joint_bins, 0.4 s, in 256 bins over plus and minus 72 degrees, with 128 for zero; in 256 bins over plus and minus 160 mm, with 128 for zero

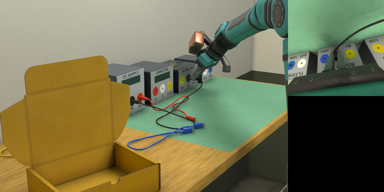R joints 35 11 98 37 48 -65, 756 -365 906, 61 11 -78, -18 98 0, 10. Base. Camera -362 971 1340, 70 -66 -28, -69 -72 -2

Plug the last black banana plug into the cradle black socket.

127 129 127 129 128 128 0 128 128 128
